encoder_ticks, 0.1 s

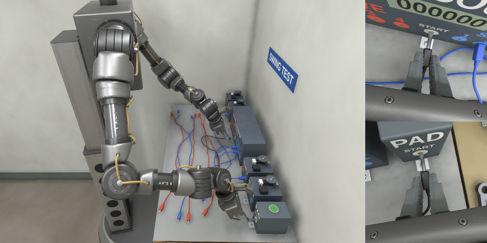R joints -11 36 2 94 -27 -51 50, 431 -509 831, 47 -21 -86, -21 -97 12, 11. L joints 31 1 -67 70 -9 -64 64, 533 -43 832, 49 -10 -87, -21 -98 0, 11. Torso joints 915. Base. Camera 146 -963 1590, 13 82 -56, 98 -18 -3
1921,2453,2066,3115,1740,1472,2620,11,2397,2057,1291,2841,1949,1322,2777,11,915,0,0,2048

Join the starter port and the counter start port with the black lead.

1935,2452,2064,3104,1737,1472,2618,0,2402,2050,1297,2825,1946,1329,2774,0,915,0,0,2048
